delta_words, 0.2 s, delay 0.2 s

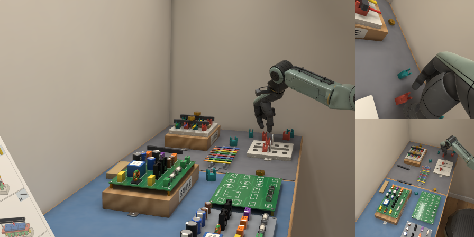R 353 411 1814, 16 99 7, -33 -2 94, 20, tips 19 29 149, 20 84 151, 8 52 89, -14 48 80. Base. Camera 1320, 0 21 98, 100 -2 0

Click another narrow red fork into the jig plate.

R up 4 tipnear 1 cw 17 tipleft 4 close 1t500500500i500500500m500500500r500500500 B500500500
